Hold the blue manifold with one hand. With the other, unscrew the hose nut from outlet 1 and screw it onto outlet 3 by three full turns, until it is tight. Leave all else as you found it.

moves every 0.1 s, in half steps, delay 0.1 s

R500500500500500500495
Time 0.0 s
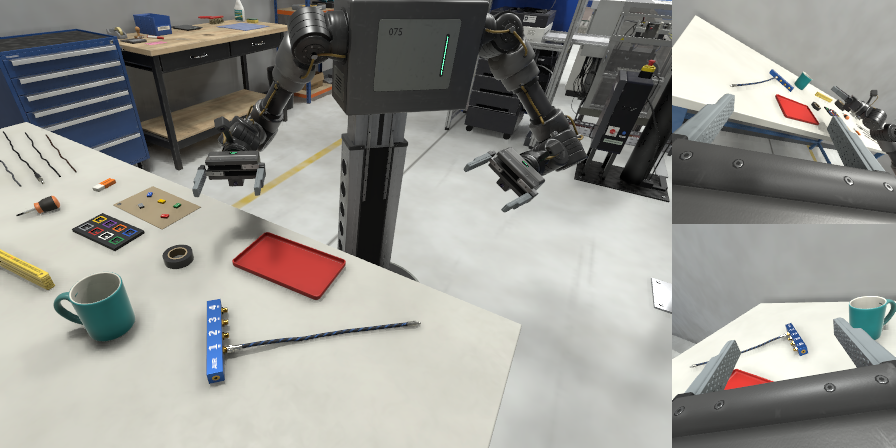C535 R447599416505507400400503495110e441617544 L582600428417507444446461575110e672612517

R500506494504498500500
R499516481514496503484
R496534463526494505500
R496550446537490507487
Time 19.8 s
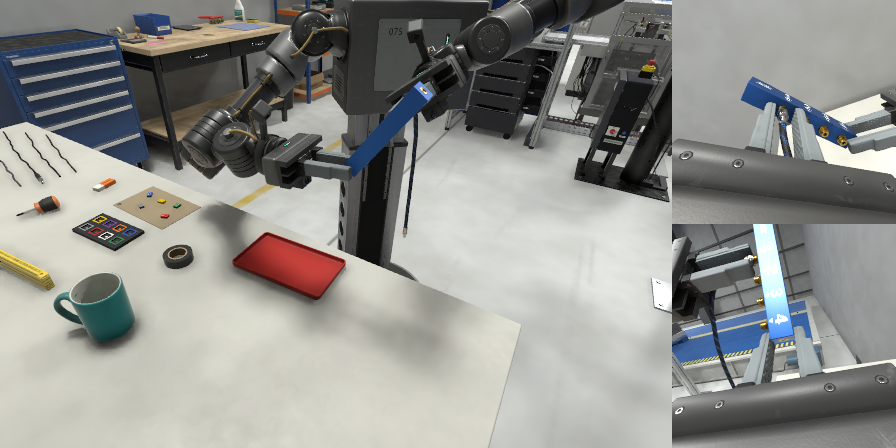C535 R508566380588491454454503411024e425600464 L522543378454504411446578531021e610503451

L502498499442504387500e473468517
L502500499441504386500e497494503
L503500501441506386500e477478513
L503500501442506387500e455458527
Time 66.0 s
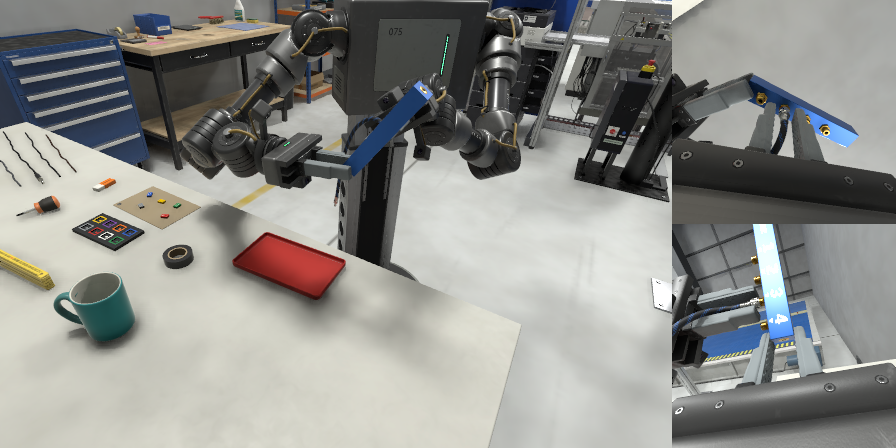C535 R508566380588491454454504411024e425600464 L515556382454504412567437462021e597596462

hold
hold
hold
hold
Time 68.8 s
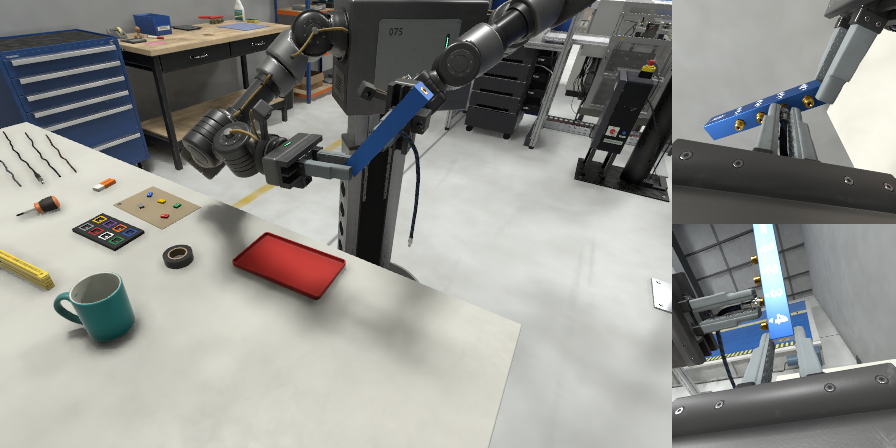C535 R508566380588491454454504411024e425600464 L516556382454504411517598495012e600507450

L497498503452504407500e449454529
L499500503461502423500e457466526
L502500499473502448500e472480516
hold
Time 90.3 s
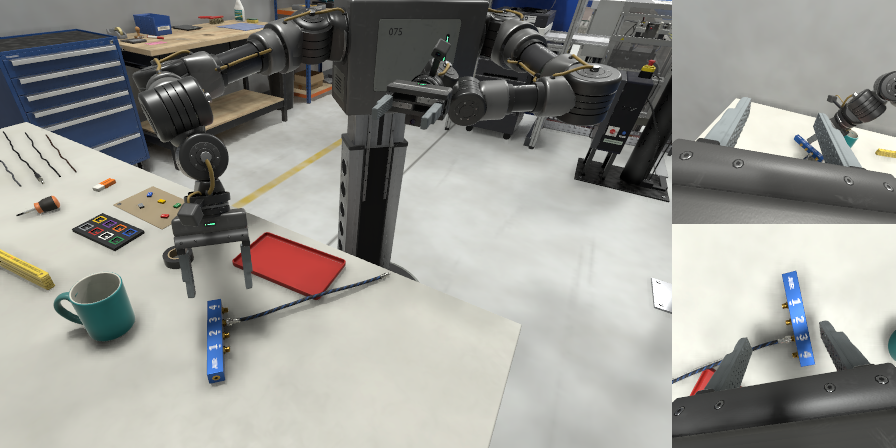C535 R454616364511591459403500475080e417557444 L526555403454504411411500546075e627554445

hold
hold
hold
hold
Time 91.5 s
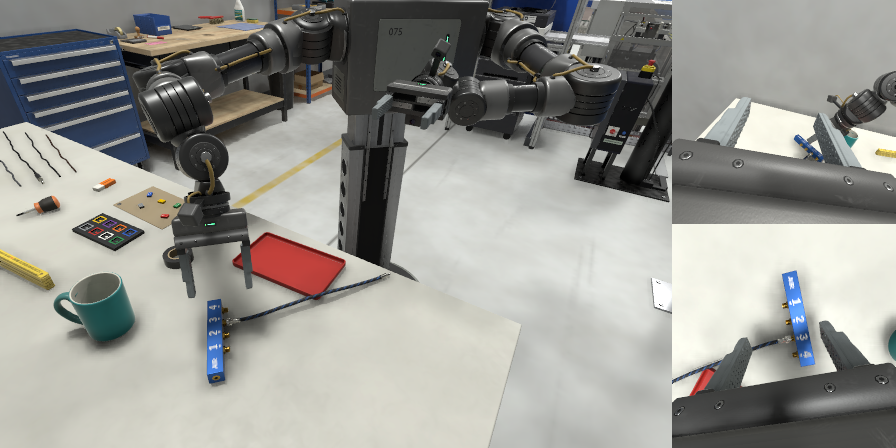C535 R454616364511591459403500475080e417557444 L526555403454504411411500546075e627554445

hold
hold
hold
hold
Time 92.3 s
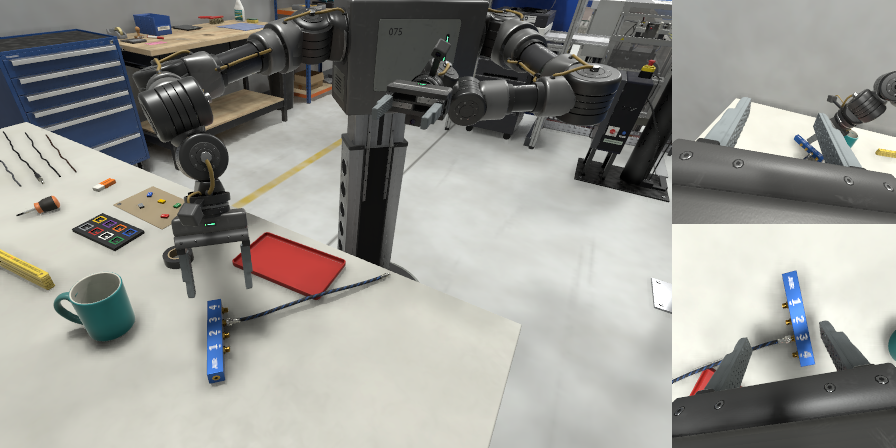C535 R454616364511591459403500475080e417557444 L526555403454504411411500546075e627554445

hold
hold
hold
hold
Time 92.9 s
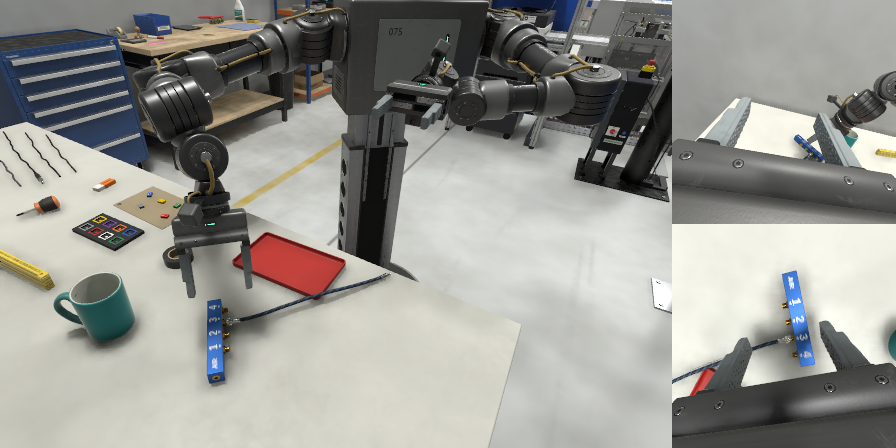C535 R454616364511591459403500475080e417557444 L526555403454504411411500546075e627554445

done
